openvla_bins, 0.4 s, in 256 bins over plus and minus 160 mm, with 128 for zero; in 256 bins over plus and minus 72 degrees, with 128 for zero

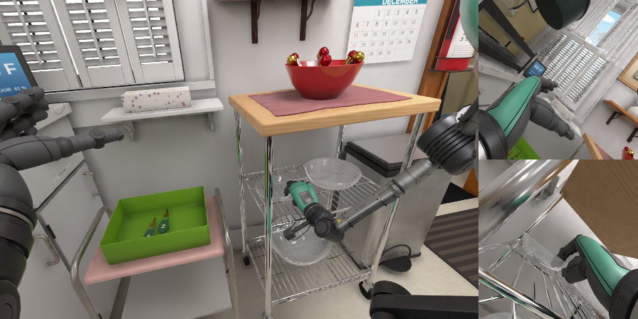R 174 120 800, -11 13 99, -28 -96 9, 0, tips -9 43 118, 22 44 123, 7 52 126, -11 43 56, -22 41 51. L -209 -54 284, 33 -53 78, 90 43 -9, 96, tips 15 12 123, 21 -106 124, 4 -106 125, -13 -107 122, -28 -104 102. Camera 1063, -6 -89 -45

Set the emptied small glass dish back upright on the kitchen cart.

128 127 128 128 128 128 49 140 114 132 129 145 130 128 138 127 128 126 131 128 127 130 128 128 128 128 128 128 255 128 128 128 128 128 128 128 128 128 128 128 128 128 128 128
